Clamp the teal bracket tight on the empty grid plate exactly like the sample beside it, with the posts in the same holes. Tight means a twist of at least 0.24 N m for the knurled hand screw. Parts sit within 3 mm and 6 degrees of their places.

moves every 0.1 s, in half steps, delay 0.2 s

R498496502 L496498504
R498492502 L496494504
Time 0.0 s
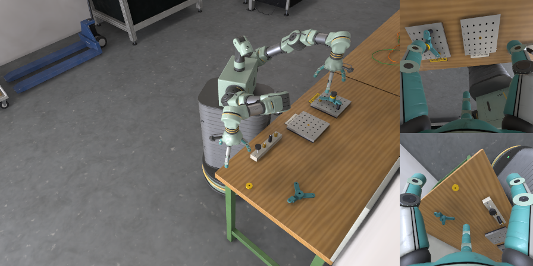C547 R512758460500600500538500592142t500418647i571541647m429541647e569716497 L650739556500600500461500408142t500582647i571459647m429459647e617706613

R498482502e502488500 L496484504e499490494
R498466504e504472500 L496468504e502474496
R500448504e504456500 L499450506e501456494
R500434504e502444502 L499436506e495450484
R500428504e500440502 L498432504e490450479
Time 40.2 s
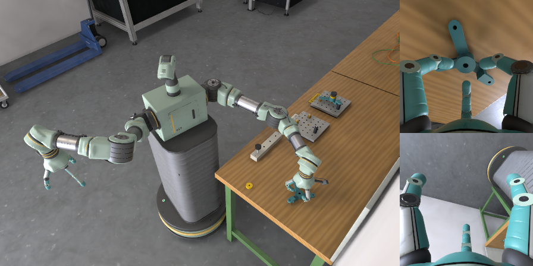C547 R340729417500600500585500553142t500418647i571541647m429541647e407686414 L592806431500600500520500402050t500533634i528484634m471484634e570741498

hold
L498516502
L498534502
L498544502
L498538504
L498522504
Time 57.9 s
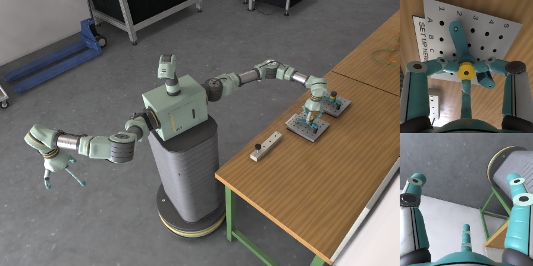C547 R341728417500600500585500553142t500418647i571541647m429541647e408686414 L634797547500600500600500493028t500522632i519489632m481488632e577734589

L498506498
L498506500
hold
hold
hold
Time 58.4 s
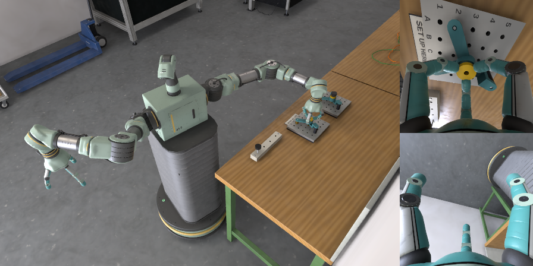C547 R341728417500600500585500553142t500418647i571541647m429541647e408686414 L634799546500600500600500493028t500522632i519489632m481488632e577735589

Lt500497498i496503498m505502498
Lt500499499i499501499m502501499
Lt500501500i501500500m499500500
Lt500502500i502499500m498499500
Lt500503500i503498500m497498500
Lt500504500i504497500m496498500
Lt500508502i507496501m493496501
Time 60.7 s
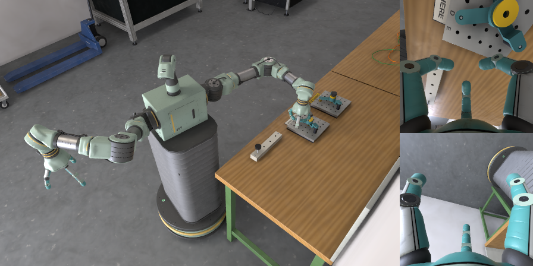C547 R341728417500600500585500553142t500418647i571541647m429541647e408686414 L607789531501600500599499515047t500532633i527484633m473484633e575732594

L367484423498468502500
Re504502500 L367484423498468502500e527504441
L367484425500470502500
L367484425500470502500
L367488425500472502500
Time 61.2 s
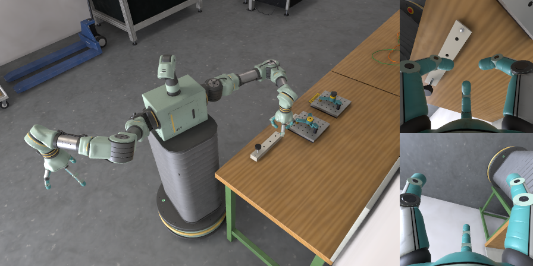C547 R341728417500600500585500553142t500418647i571541647m429541647e408686414 L583787516501600500594500534047t500532633i527484633m473484633e578733588

L369494425500474502500
L382508432500478500500
L399520443500482500500
L430532462498486500500
L462536481498492502500
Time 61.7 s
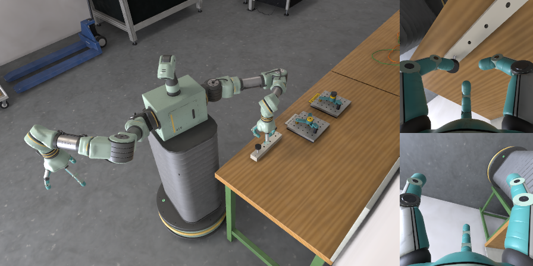C547 R340728417500600500585500553142t500418647i571541647m429541647e408686414 L555787500501600500586499551047t500532633i527484633m473484633e585736563

L486528495
hold
hold
hold
hold
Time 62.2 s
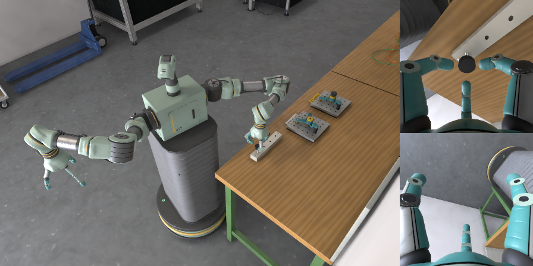C547 R340728417500600500585500553142t500418647i571541647m429541647e408686414 L551792498500600500584500554047t500532633i527484633m473484633e585740558

hold
hold
L498498500
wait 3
L500512504
L503526506
L503534506
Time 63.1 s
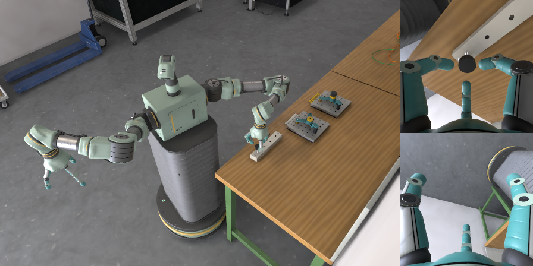C547 R340728417500600500585500553142t500418647i571541647m429541647e408686414 L550792497500600500584500554047t500532633i527484633m473484633e585740558

L501530506
hold
L498508502
hold
hold
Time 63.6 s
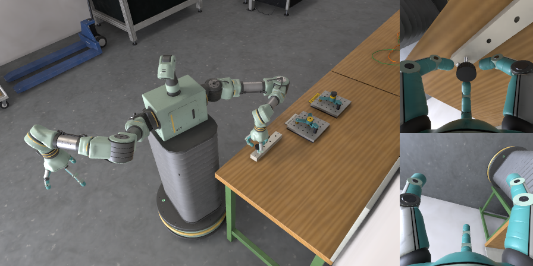C547 R340728417500600500585500553142t500418647i571541647m429541647e408686414 L551798498500600500584500554047t500532633i527484633m473484633e585742559

hold
Lt500497500i497502500m504502500
Lt500489500i490506500m510506500
Li490506500m510506500
Lt500494500i494504500m506504500
Lt500501500i499501500m501500500
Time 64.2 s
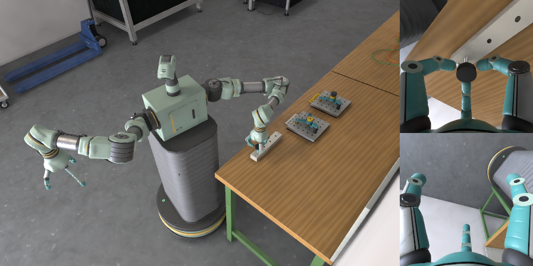C547 R340728417500600500585500553142t500418647i571541647m429541647e408686414 L551798498500600500584500554031t500523633i520488633m480488633e585742559

Lt500498497i495503496m506503496
Lt500493495i489506492m511506492
Lt500489494i485508490m515508490
L500496502t500491495i486508491m513508491
L500492502i487507492m513507492
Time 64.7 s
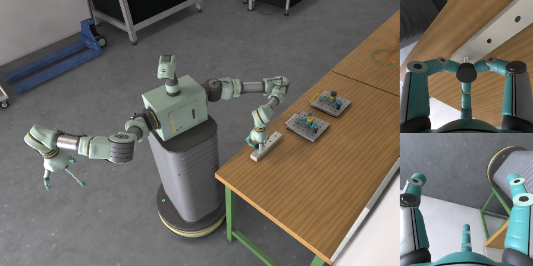C547 R340728417500600500585500553142t500418647i571541647m429541647e408686414 L551798498500600500584500554028t500523632i519489632m481489632e585742559

L500486502
L498474502
L498464502
L498450502
L502438504500498500500
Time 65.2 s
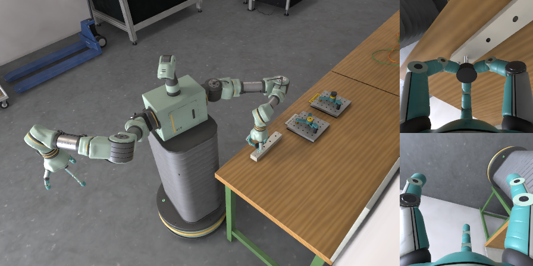C547 R340728417500600500585500553142t500418647i571541647m429541647e408686414 L551795498500600500584500554027t500522631i518489631m481490631e585741559

L521432514500484500500
L547434528500470500500
L576444548502452500500
L600454562500438500500
L615464572500426500500
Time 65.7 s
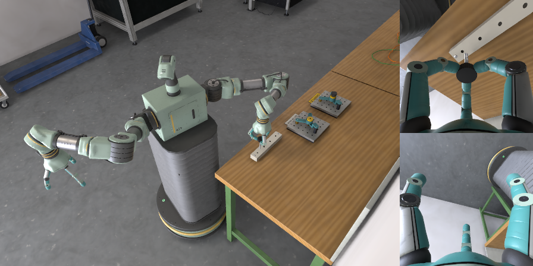C547 R340729417500600500585500553142t500418647i571541647m429541647e408686414 L557783501500600500576500565027t500522631i518489631m481490631e585735565

L623470576500418500500
L625474575500410500500
L623476576502404500500
L623478576502400498500
L623478576502398498500
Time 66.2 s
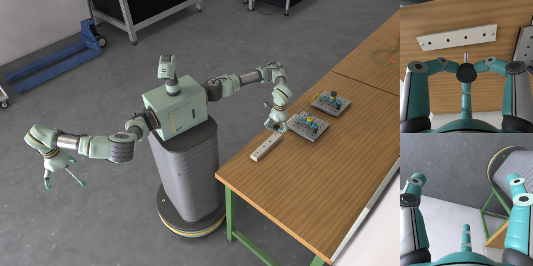C547 R341728417500600500585500553142t500418647i571541647m429541647e408686414 L579777514499600500535501594027t500522631i518489631m481490631e580733581

L623478576500398498500
L623478576500398498500
L621478576500402498500
L621480576502406498500
L621482576502412498500
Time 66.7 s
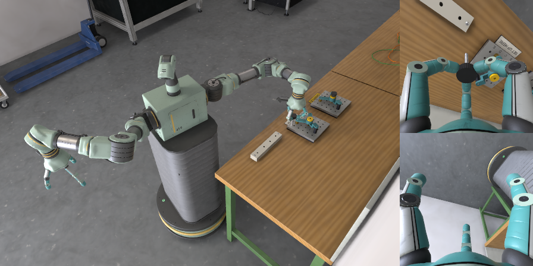C547 R341728417500600500585500553142t500418647i571541647m429541647e408686414 L607773530499600500459500591027t500522631i518489631m481490631e576731592

L621490572502420500500i488508492
L608504565500430498500
L591518554500442498500
L557530537500458498500
L530532519502476498500
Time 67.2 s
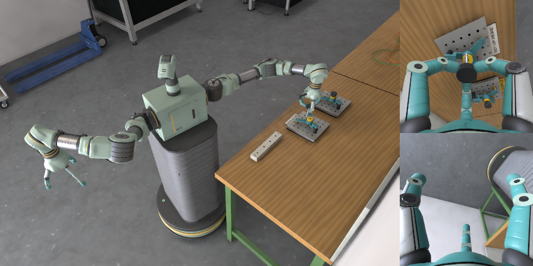C547 R341728417500600500585500553142t500418647i571541647m429541647e408686414 L628772543499600500419499559027t500522631i518490631m481490631e577732589

L508524505
hold
L498502500500500498500
hold
hold
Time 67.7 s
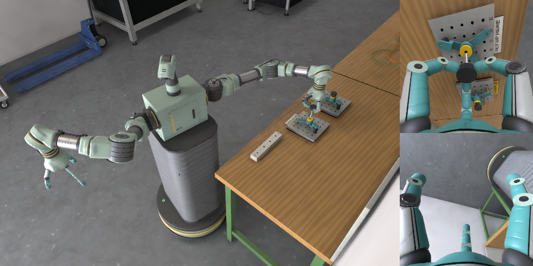C547 R341728417500600500585500553142t500418647i571541647m429541647e408686414 L634777547500600500411500546027t500522631i518490631m481490631e578733587

hold
L498498500
L498502498500500500500
L498506498500500502500
L496510498
L496510498
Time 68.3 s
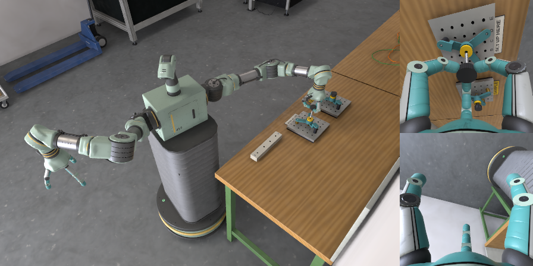C547 R341728417500600500585500553142t500418647i571541647m429541647e408686414 L634778547500600500411500546027t500522631i518490631m481490631e578733587

L496510500
L496508500
L498506502
L496506502
L496508502
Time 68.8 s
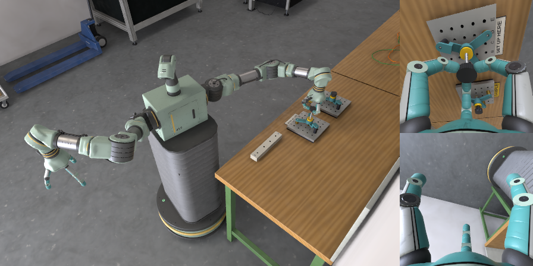C547 R341728417500600500585500553142t500418647i571541647m429541647e408686414 L634781546499600500411499546027t500522631i518490631m481490631e578733587

L496510502
L498512502
L498512500
L498512500
L498512500
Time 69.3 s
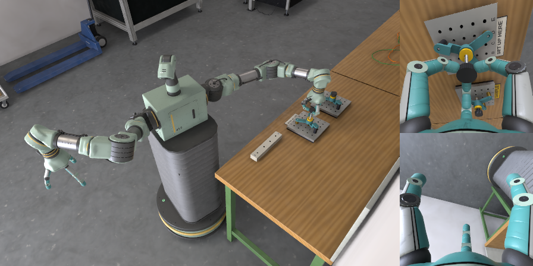C547 R341728417500600500585500553142t500418647i571541647m429541647e408686414 L634783547499600500411499546027t500522631i518490631m481490631e578733588

L496512500m512508492
L496510500
L496510500
L498512502
L498512502
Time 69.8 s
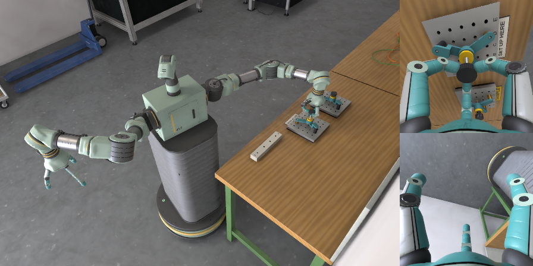C547 R341728417500600500585500553142t500418647i571541647m429541647e408686414 L634786546499600500411499547027t500522631i518490631m481490631e578734588

L498512502
L498512500
L498512500
L498512500
L496512500
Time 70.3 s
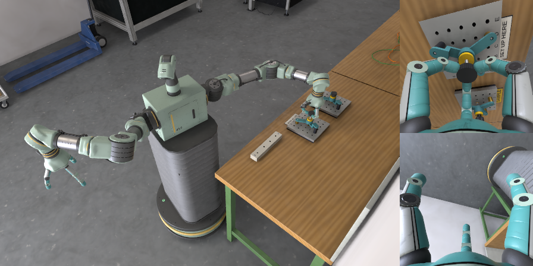C547 R341728417500600500585500553142t500418647i571541647m429541647e408686414 L634790547499600500411499547027t500522631i518490631m481490631e578734588

L496512500
L496512500
L498512502
L498510502
hold
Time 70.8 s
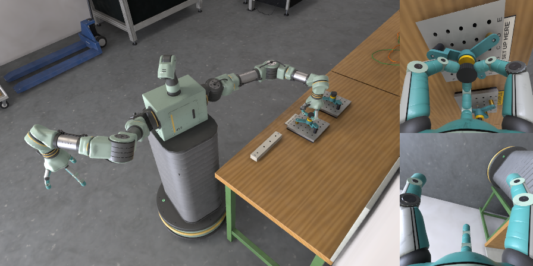C547 R341728417500600500585500553142t500418647i571541647m429541647e408686414 L634793546499600500411499546027t500522631i518490631m481490631e578735588

hold
hold
L498498500500528500500
L498498500500558500500
L498498500500598500500
L498498500500624500500i489508493
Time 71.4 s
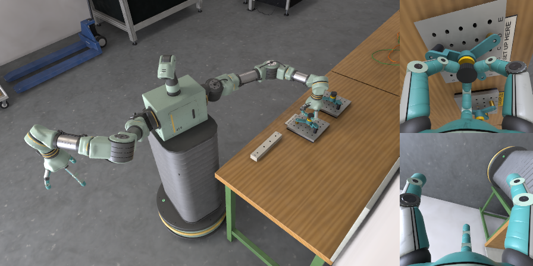C547 R341728417500600500585500553142t500418647i571541647m429541647e408686414 L634794546499600500414499552027t500522631i518490631m481490631e578735588

L498500500500642500500
L496500498500650500500
L496500500500652500500
L496498500500652500500
L496498500500652500500
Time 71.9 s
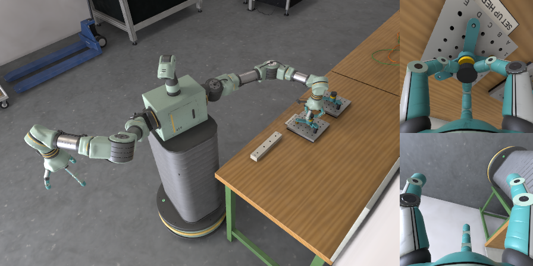C547 R341728417500600500585500553142t500418647i571541647m429541647e408686414 L634794546499600501476499597027t500523631i518490631m481491631e578735588

L496498500500652500500
L496500500498652500500
L496500500498652500500
L496500500500652500500
L496498502500652500500
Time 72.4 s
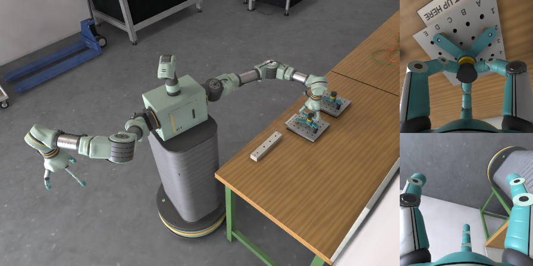C547 R341728417500600500585500553142t500418647i571541647m429541647e408686414 L634794546501600501573499569027t500523631i518490631m481491631e577735589

L496498502500652500500
L496500502500652500500
L496500502500652500500
L496498502500654500500
L498498502500654500500
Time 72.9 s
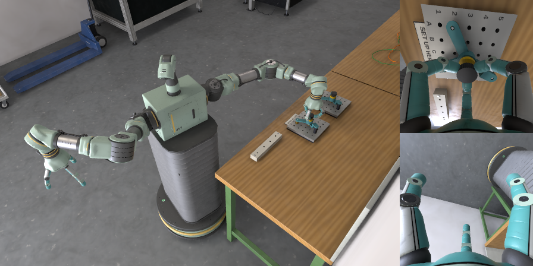C547 R341728417500600500585500553142t500418647i571541647m429541647e408686414 L634794547501600500596499470027t500523631i519490631m481491631e577734590

L498500500500652500500
L498500500500652500500
L498498500500652500500
L498498500500652500500
L498500500500652500500
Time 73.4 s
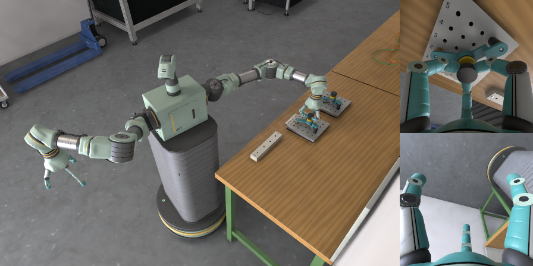C547 R341728417500600500585500553142t500418647i571541647m429541647e408686414 L634794547500600499510499401027t500523631i519490631m482491631e577734589

L498500500500652500500
L498498500500652500500
L498498500500652500500
L498498500500646500500
L498498500500606500500
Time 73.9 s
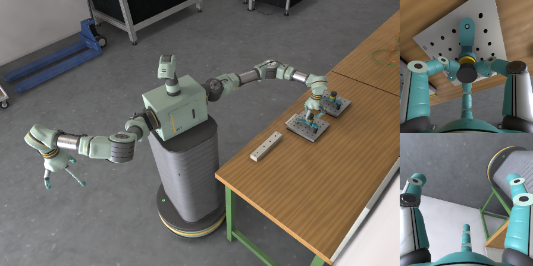C547 R341728417500600500585500553142t500418647i571541647m429541647e408686414 L634794547500600499425499434027t500523631i519490631m481491631e577735589

L498498500500560500500
hold
hold
hold
hold
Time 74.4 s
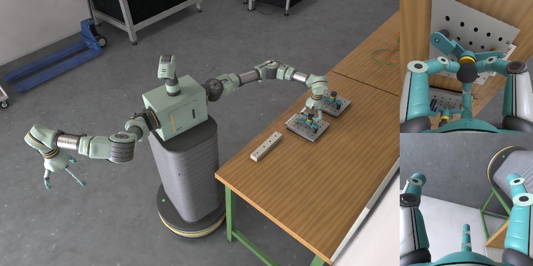C547 R341728417500600500585500553142t500418647i571541647m429541647e408686414 L634794547499600500400499496027t500523631i519490631m481491631e578735588

L498500502500496500500t500495498i494505497m507503497
L498498502500484500500t500499500i499500500m501500500
L496498500500442500500t500502500i501499500m499499500
L496498500500396500500t500503500i502499500m498499500
L496498500500360500500t500504500i503498500m497499500
L498496500502346500500t500505500i505497500m495498500
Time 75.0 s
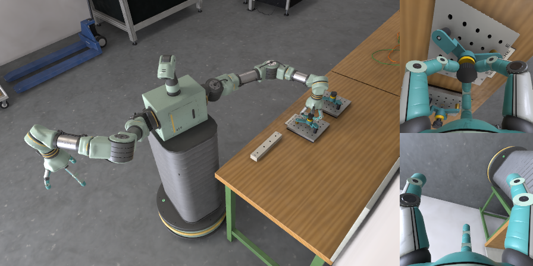C547 R341728417500600500585500553142t500418647i571541647m429541647e408686414 L634794547499600500402499481031t500524632i520489632m480489632e578735588

L496494500502342498500t500503500i504497500m495497500
L496494500502340498500t500502501
L496494500500340498500i501499501m499499501
L498494500500340500500
L498494500500340500500
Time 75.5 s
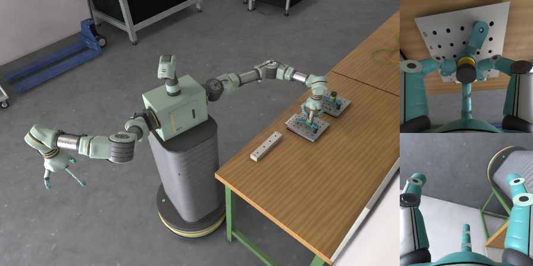C547 R341728417500600500585500553142t500418647i571541647m429541647e408686414 L634794547500600500480500402043t500530632i525486632m474486632e577735589

L498496500500340500500i500499500
L496496500500340500500
L496496500500340500500m500499500
L496496502500340500500
L496498502500340500500
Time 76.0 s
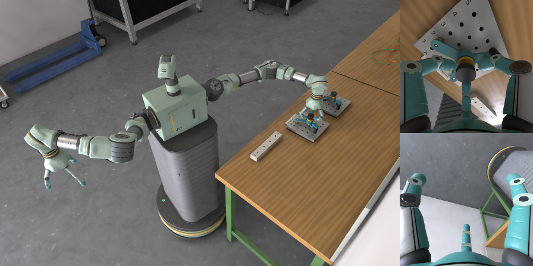C547 R341728417500600500585500553142t500418647i571541647m429541647e408686414 L634793546500600500572500431043t500530633i525485633m475486633e577735589

L498498500500340500500
L498498500500340500500
L498496500500338500500
L496496500500338500500
L496496502500340500500
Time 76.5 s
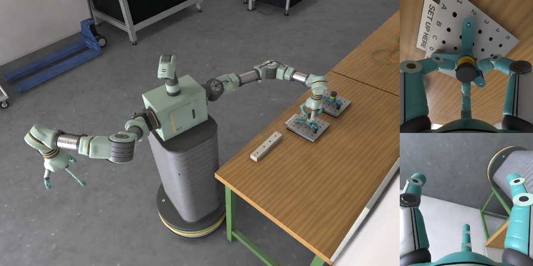C547 R341728417500600500585500553142t500418647i571541647m429541647e408686414 L634794546500600500594500535043t500530633i525485633m475485633e577735589

L496496502500340500500
L498496502500340500500
L498498500500340500500
L498498500500340500500
L498498500500340500500
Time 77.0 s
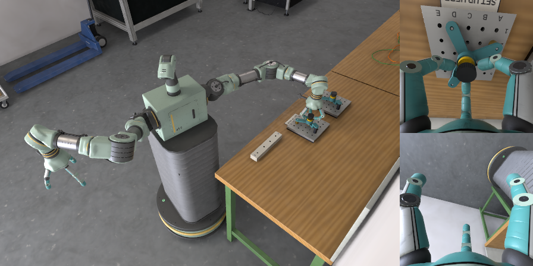C547 R341728417500600500585500553142t500418647i571541647m429541647e408686414 L634793547500600500499500600043t500530633i525485633m475485633e577736589

L496498502500340500500
L496496500500348500500
L496496500500390500500
L498496500500438500500
hold
